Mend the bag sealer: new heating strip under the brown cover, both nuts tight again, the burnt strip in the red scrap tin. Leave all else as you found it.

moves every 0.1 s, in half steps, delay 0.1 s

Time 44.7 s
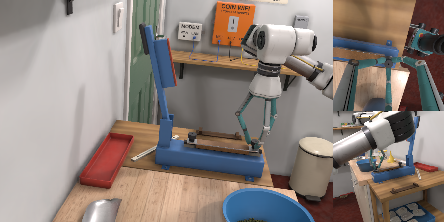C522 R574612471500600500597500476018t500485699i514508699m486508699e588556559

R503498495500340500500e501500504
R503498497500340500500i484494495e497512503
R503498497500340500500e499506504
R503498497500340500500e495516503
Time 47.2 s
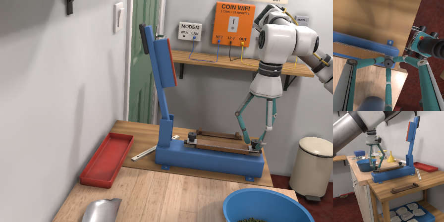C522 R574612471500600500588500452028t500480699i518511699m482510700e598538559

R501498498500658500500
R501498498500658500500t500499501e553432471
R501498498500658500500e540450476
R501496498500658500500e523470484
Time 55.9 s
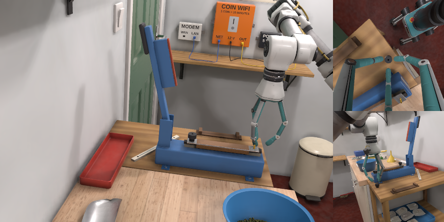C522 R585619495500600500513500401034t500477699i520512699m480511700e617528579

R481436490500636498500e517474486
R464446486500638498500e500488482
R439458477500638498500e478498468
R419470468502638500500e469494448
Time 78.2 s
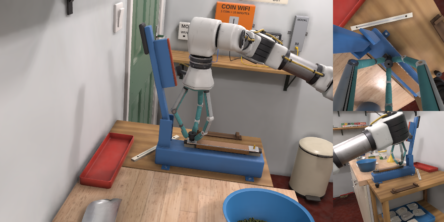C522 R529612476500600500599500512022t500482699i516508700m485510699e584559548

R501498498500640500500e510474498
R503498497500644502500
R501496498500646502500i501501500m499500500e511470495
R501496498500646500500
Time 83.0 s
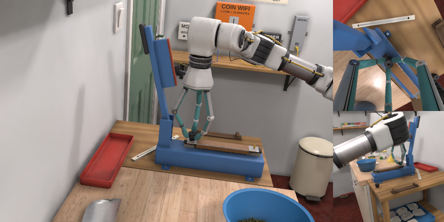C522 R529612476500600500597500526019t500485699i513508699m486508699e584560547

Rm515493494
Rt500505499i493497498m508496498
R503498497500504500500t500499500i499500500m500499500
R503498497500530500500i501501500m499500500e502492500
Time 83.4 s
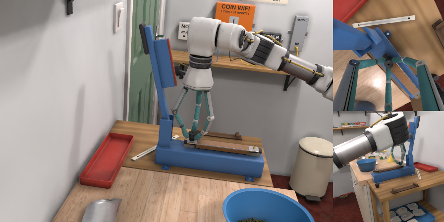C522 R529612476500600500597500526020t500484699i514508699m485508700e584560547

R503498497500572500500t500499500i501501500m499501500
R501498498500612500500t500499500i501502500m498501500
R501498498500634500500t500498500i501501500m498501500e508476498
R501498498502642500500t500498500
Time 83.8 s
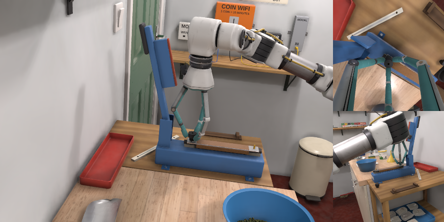C522 R529612476500600500599500486024t500482699i516510699m483509700e584559547

R501498498502646500500e514468497
R501498498502646500500t500499500
R501498498500646502500t500499500i501500500
R502498500500646502500t500499500m500501500e511472495
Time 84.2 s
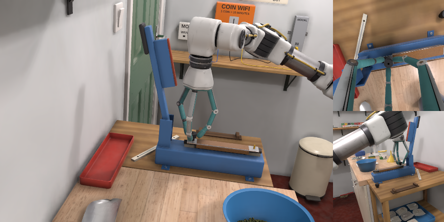C522 R529612476500600500559500419027t500480699i517510700m482510700e586553547

R501498498500646500500
R502498500500648500500e516464490
R501498498500648500500
R501498498500646500500e517462484
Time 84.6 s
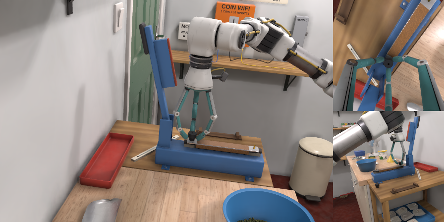C522 R529612476500600500481500402028t500480699i518510700m482511700e588548546

R503498497500646500500
R501498498500646500500
R501496498500646500500e517464477
R501496498500646500500
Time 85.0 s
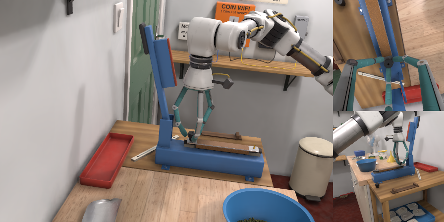C522 R529612476500600500416500446028t500480699i518510700m482511700e592542544

R501496498500648500500e522460472
R502498500500648500500
R502498500500646500500e522464470
R501498498502646501500t500505500i495498500m505497500
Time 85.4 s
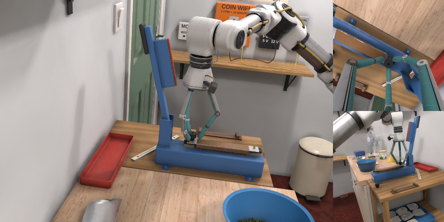C522 R530612476501600500406501534028t500480699i518510700m482511700e596534539

R501498498502646501500
R501498498502624501500t500505500i495498500m505497500e508488482
R501498498500584500500t500502499i496498498m503497498
R501498498500520500500t500506497i492495496m508493496
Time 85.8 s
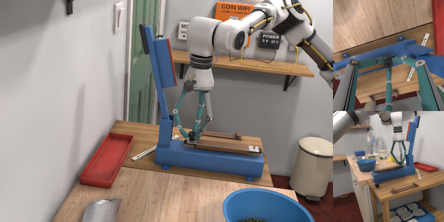C522 R530612476500600501446500584021t500483700i515509700m486510700e599530536

R501498498500450500500t500507497i490494496m509492496
R501498498500396500500i491495497e477534524
R501496498500368500500
R501496498500356500500i493493497e474544529
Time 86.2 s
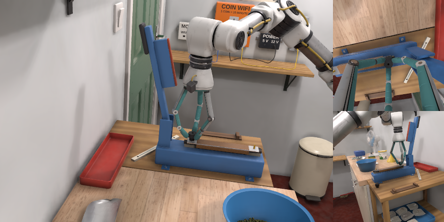C522 R529612476500600500427500568019t500484699i513509699m486508699e597533538

R501496498500354500500
R501496498500352500500e473548525
R501496498500352500500e475542516
R502496500500352500500
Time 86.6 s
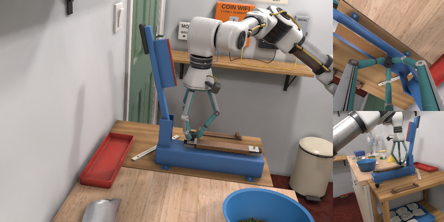C522 R529612476500600500400500494019t500484699i513509699m486508699e593539542

R502498500500352500500e478538511
R502498500500352500500e483530508
R501496498500352500500
R501498498500352500500e481536506
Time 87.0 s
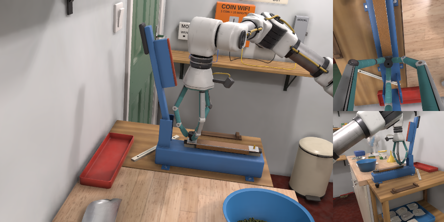C522 R529612476500600500437500423019t500484699i514508699m486508699e590545545

R501498498500350500500i493493497
R502496500500350500500e482536500
R502498500502352500500
R502498500502352500500
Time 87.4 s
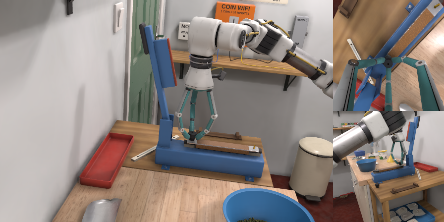C522 R529612476500600500515500401019t500484699i514508699m487508699e588550547

R501498498500352500500t500507498i492492497m510494496e485534499
R501498498500352500500i494492497m509494496
R501496498500352500500
R501496498500352500500t500508498i492491497m510493496e487534497
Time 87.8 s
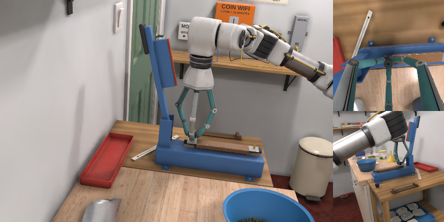C522 R530612476500600500582500443019t500484699i514508699m487508699e586555547

R501494498500352500500t500507498i493493497m508494497e491524496
R501492498500376500500t500508498i491493497m508492497e497508497
R501486498500420500500t500510497i489492496m510491496e501496494
R501478498500460500500i488492495m511490495
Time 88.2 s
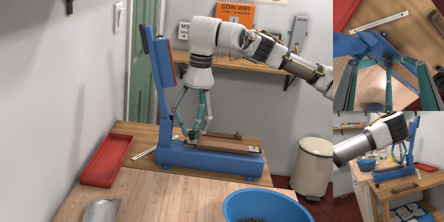C522 R529611476500600500599500516019t500483699i515507699m487509699e584559547

R501468498t500509497i490493496m509492496e506480490
R501468498t500507498i492494497m507493497e507474488
hold
Rt500508498m507493498
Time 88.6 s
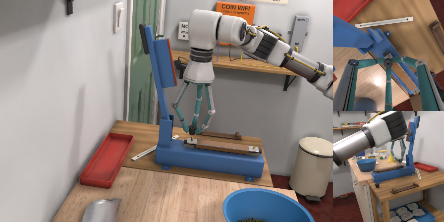C522 R529607476501600500596499526019t500483699i514507699m487508699e585556546

Ri493495498
hold
hold
R511500549500540502500
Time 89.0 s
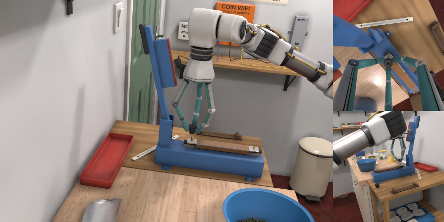C522 R529606476501600500596499526019t500483699i514507699m487508699e586554546

R521510600500578502500t500507498i494495498m506494497e524496601
R537534633500612502500m505494497e538496637
R550560636500622500500i495496498e546506643
R556580616500616500500i494495497m506493497e547516631
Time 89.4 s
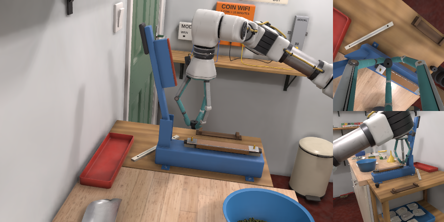C522 R532609491499600500599501485019t500483699i514507699m487508699e589554558

R552590593500600498500t500509497i493494497m507493497e542524609
R536588559500568498500i492494497m508492497e525528570
R521580530500540498500
R511562510t500506498i496496498m505495498
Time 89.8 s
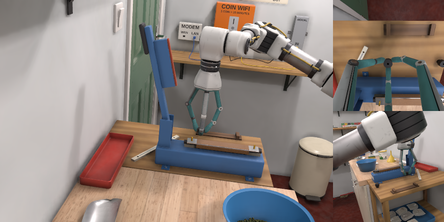C522 R540623506499600500579500438019t500483699i514507699m486507699e596556577

R504542501t500504499i497497499m504496499
R501522498t500502500i499499500m501499500
R501508498t500499500i500501500m499500500
Ri501501500m499500500
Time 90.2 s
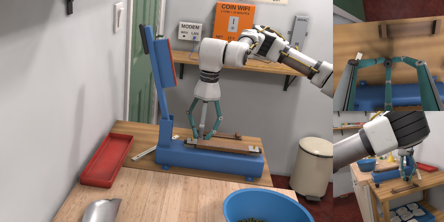C522 R540631506500600500575500434021t500482699i515507699m486508700e596560580

Rt500498500i502501500m499501500
Rt500498500i502501500m498501500
Rt500496500i503501500m497502500
Rt500498500i504502500m496502500
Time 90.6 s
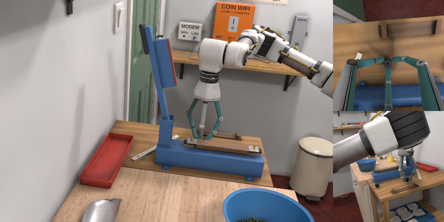C522 R541631506500600500575500434027t500479699i517509699m483509700e596560580

Rt500498500i503502500m497502500
Ri502502500
Rm499501500
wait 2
R501472498
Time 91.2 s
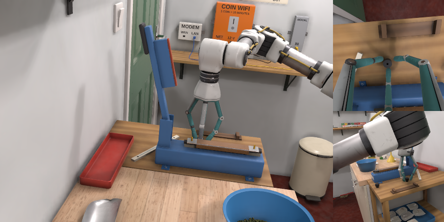C522 R541631506500600500576500434033t500477699i520511699m480511700e596560580

R501442498500508500500t500497500i502502500m497502500
R502404491500534500500t500491500i507504500m493504500e512448483
R508384480502562500500t500489500i510506500m490506500e513428468
R518396445502584500500t500492500e510422446
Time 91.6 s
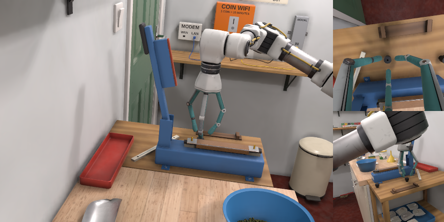C522 R541621506500600500569500428045t500470699i525514700m475514700e597557579

R531426404502594500500e499430426
R540460372500592500500e492440412
R545482358500584500500e490448404
R548498360500576500500
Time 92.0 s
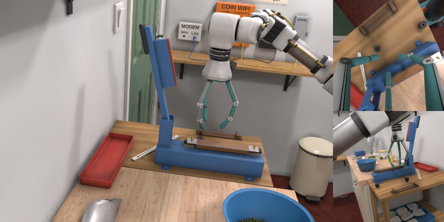C522 R545610492500600500526500403058t500465699i531518700m469518700e598544568

R540510374500568500500
R530526409500548500500
R518536446498528500500
R509540477
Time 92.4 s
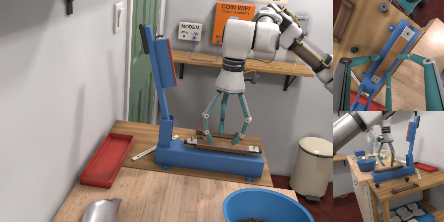C522 R551613472500600501490501400058t500465699i531518700m469518700e596538552

R504534493t500502500i498498500m503498500e493508497
R503520497t500508500i493496500m508495500e496506501
R501508498t500512500i490494500m511494500
Rt500512500i489494500m511494500
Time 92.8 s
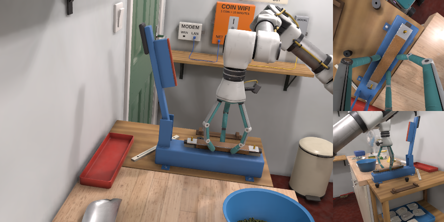C522 R552617471500600500488500401046t500470699i526515700m475515700e595539552

Rt500502499i497498499m503498499
R501500498t500505498i495496498m505495497
Rt500507497i495494497m506493496
Rt500510498i493493498m507493498
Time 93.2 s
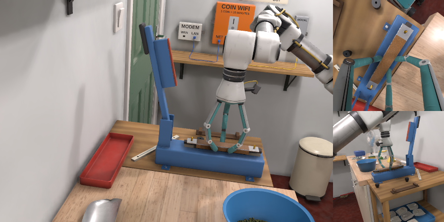C522 R552618471500600500488500401036t500473699i520513699m481512699e595539552

Rt500510498i495494498
Rm504493499
Rt500509498i497493498
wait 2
R501490498i498493499m502492498
R501480498
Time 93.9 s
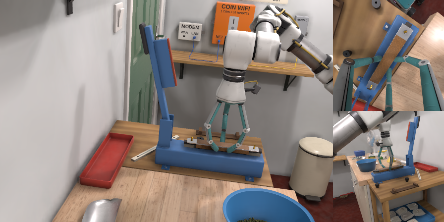C522 R552618471500600500488500401033t500473699i518512698m483512699e595539552

R501466498
R501456498
R501450498i499493499m501492499
R503454503502498500500
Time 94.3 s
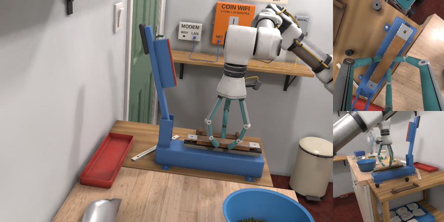C522 R552613471500600500488500401033t500473699i518512698m483511698e596538552

R507466529502484500500e510496526
R510480559500470500500e513504555
R517498582500460500500e517514582
R523514589500456500500
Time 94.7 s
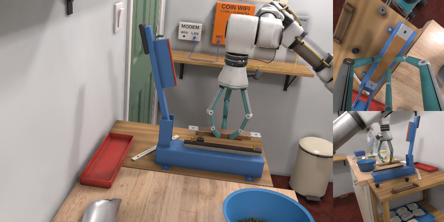C522 R552608475500600500495500400033t500473699i518511698m482511699e597537555

R534532583500458500500
R541548571502462500500
R547560561502464500500
R549566552502464500500e514540569
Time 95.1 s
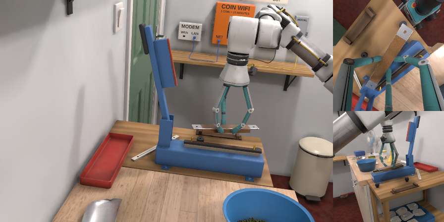C522 R557612489500600500519500402033t500473699i518511698m482511699e600541570

R550570548502454500500e516544570
R547568544502448500500e512548561
R534548531500458498500e506538546
hold
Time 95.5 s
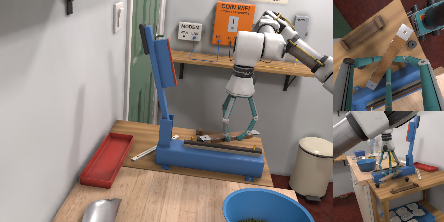C522 R565624499499600500545501411033t500473699i518511698m482511699e603549583

hold
hold
R503496497
hold
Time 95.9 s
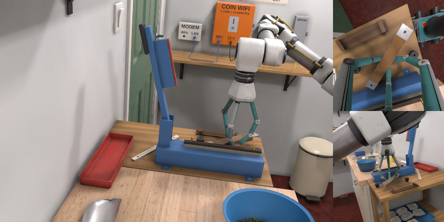C522 R566627500500600500551500414033t500473699i518511698m482511699e603550584

R501510498500498502500
R503528497499498504500
R504538499499498504500
R502534500
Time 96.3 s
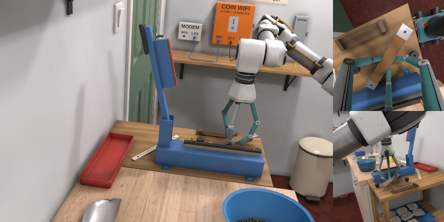C522 R566628500500600500551500414033t500473699i518511698m482511699e603551584

R501520498t500505499i500496500m501496500
Rt500500499i500500501m500500501
Rt500499500i501500500m499500500
Rt500499500i502501499m498501499
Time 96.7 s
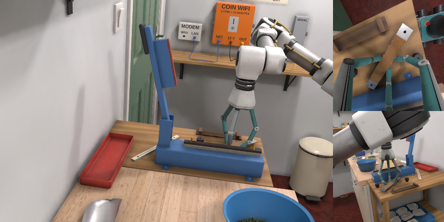C522 R566633500498600499552500414035t500472699i518512699m482511699e602553585

Rt500498500i503501499m497501499
Rt500498500i503501500m497501500
Rt500492500i509505501m490505501
Rt500495500i509505501
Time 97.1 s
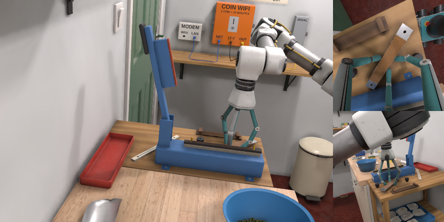C522 R566633500498600499552500414041t500469699i522513698m479513699e602553585

Rm493504500
hold
hold
Ri501500500m499500500
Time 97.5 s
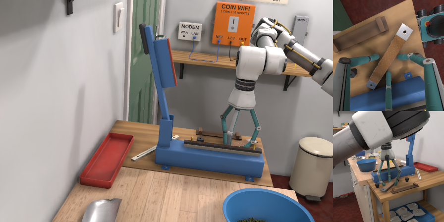C522 R566633500498600499552500414058t500464699i530518699m470517699e602553585

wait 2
R501474498
R501444498500504500500t500502500i498499500m502499500e512476499
R501408498500518500500t500504500i496498500m504498500e521454493
R502384491500534498500t500504500e525438482
R506384462501550498500t500504500i496498500m504498500e517428459
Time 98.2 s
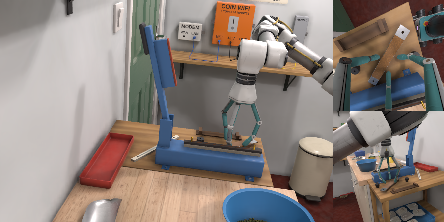C522 R566626500498600499549500413054t500466699i529517699m472517699e604550585

R508398426501560498500t500504500i497498500m503498500e504424427
R510430391501564498500t500501500i499499500m501499500e487432400
R511464368502562500500t500505499i494496499m506496499e478446386
R511498368500558500500t500502500i499499500m501499500e476460387
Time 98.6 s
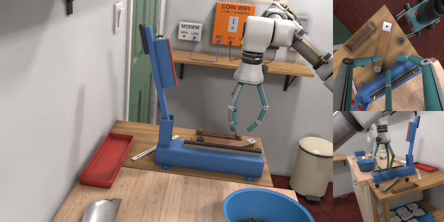C522 R567609492499600500521500402045t500471699i525514699m475514699e605537574

R509520381500552500500t500503500i497498500m503498500e477476401
R508536418498536500500t500499501i502501501m498501501e483490434
R506544454498520500500e484506467
R502540481
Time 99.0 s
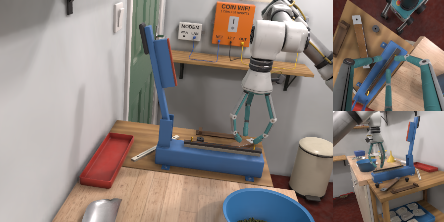C522 R569611472500600501492501400038t500473699i522513699m478512699e602532557

R501532496t500503500i497499500m502499500
R501518498t500505500i495497500m504498500
Rt500505500m504498500
R501502498t500505500i496497500m504498500
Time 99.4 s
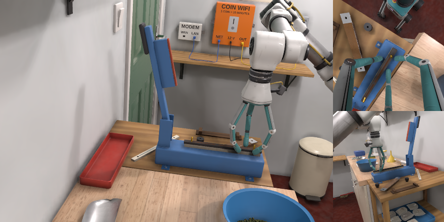C522 R569617470500600500488500401036t500476700i521512700m479512699e600533556

Rt500505500i496497500m504498500
R501500498t500505500i495498500m504498500
Rt500505500i495498500m504498500
Rt500505500i495498500m504498500
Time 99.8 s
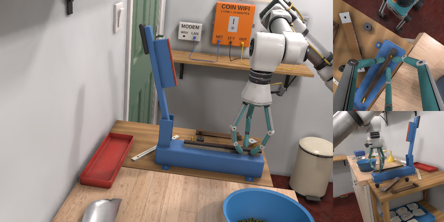C522 R569617470500600500489500401023t500482700i515509700m484509699e600533556

Rt500501500i496497500m504497500
Ri495496500m500499500
Rt500503499i498498499m501499499
Rt500509497i495496497m506496497
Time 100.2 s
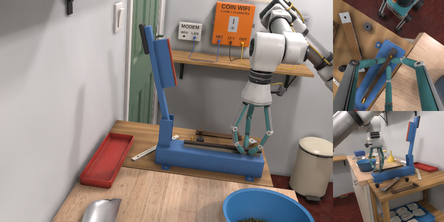C522 R569617470500600500489500401017t500483700i511508700m487508700e600533556

Rt500512496i492494496m510493496
Ri492492496
Ri492492496
Rt500509497i494493497m504494498
